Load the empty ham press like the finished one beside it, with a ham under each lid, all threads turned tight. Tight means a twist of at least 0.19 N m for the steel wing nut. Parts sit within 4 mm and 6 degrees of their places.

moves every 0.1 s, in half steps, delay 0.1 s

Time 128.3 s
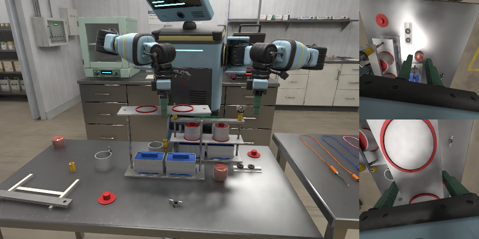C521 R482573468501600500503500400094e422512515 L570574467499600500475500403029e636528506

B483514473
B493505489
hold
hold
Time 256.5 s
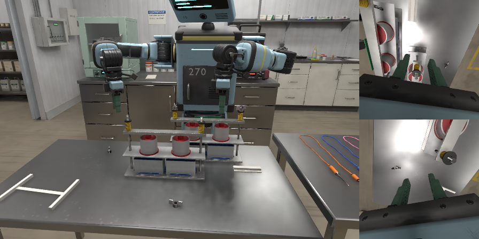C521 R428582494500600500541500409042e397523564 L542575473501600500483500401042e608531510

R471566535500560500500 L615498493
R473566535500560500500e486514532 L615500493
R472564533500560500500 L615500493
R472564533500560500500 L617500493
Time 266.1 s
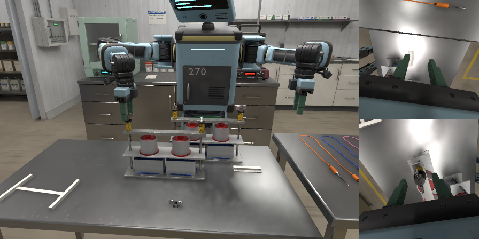C521 R445583477500600500512500599056e410521545 L611574469500600500483500401042e653532532

R497496441500454500500
R468498466498456500500e512498489
R451500499500456500500
R458500534500456500500
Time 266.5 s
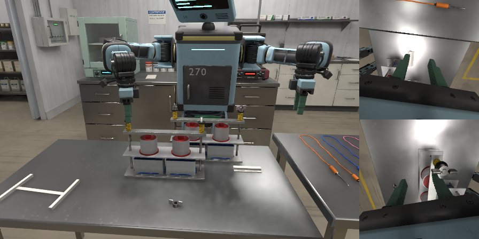C521 R446581466500600500478500598056e418521538 L612574469500600500483500401042e653532532

R487500560498456500500
R520502563500456500500
R552502550502454500500
R569502518502454500500e515494484
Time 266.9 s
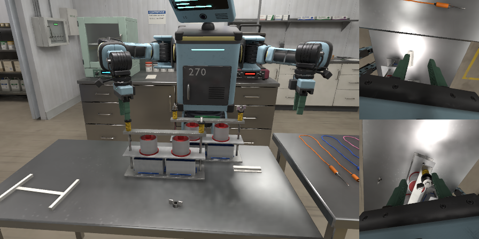C521 R443581475500600499447501585056e410521545 L611574469500600500483500401042e653532531

R566500484500456500500e534492466
R536500459500456500500
R503500450500456500500
R468500468500456500500
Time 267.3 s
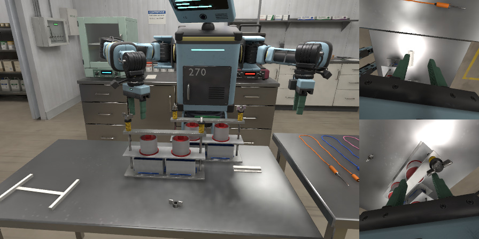C521 R455581474500600500421500562056e415520540 L612574469500600500483501401042e653532531

R446500497500456500500
R450500535500456498500
R469502562500456500500
R503502571500454502500e462496543
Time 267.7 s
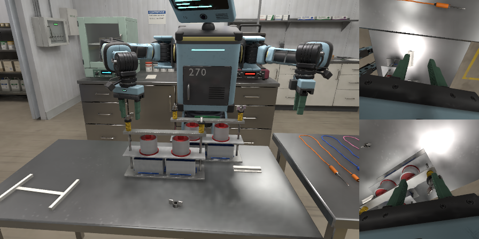C521 R447581473501600500405501533055e413522542 L612574469500600500483500401042e654532531

R536502562500454502500e482492522
R555500529502456500500
R558502495502456500500
R538502467502456500500
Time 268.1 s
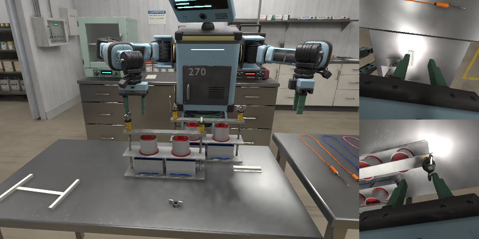C521 R451582484500600500400500499056e408521548 L611574469500600500483501401042e653532531

R504500452500456500500
R466500465500456498500
R439500491500456498500
R436500526498454500500
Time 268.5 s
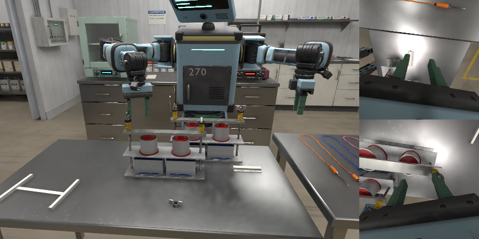C521 R454582477500600500406500466055e413522542 L612574469500600501483501401042e653532532

R450502554498454500500e454496553
R484502567500456502500
R520500563502456502500
R544500531502456500500
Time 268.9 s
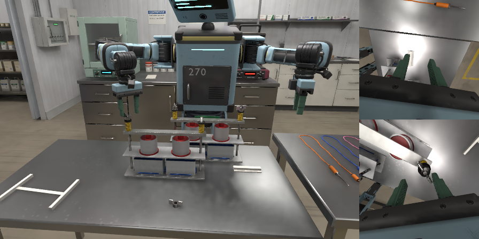C521 R444582486500600499423500436056e404522552 L611574469500600500483500401042e653532531

R551500499500456500500
R532500466500456500500
R503500448500454500500
R465500454500454500500
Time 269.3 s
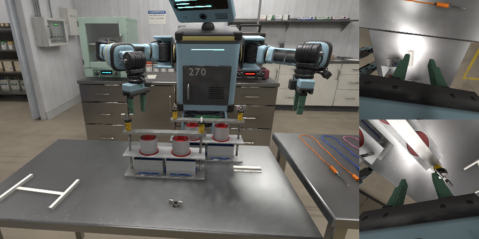C521 R452582488500600500448500415056e406523549 L612574469500600500483500401042e653532531

R442500468500458498469
R450500478500476498500
R474502485498492500500e502494498
R492502492
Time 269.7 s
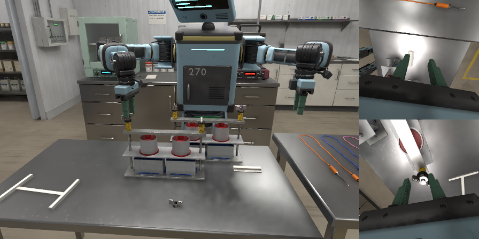C521 R444582480501600500474500403033e407524548 L612574469500600500483500401042e654532532

hold
hold
hold
R500500500500548500500
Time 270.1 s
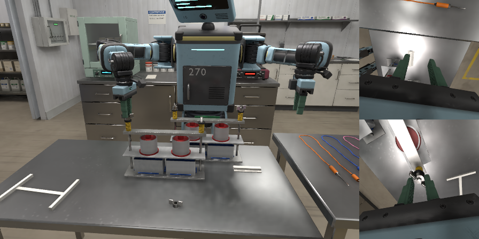C521 R443582479500600499475500403024e408523548 L612574469500600500483500401042e653532531

R500500500500594500500
R500500500500610500500e502496498
R500500500500610500500
R500500500500612500500
